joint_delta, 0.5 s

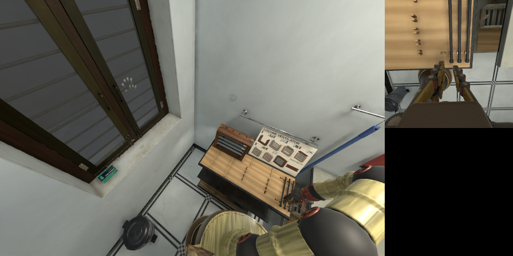R joints 50 33 45 83 3 19 -32, 372 -405 142, 1 1 -100, -35 -94 -1, 21. Torso joints 501. Base. Camera 51 202 1158, 62 15 -77, 22 -97 0

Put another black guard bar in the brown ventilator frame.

R511573511451482463506500 B500500500
